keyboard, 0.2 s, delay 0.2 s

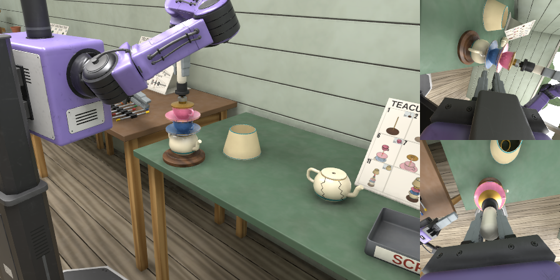R -96 267 1205, 0 100 0, 69 0 -72, 31. L -243 409 1295, 78 40 -49, 34 -92 -21, 14. Base. Camera 594, 0 40 92, 100 0 0

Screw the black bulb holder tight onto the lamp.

R> e26 x7
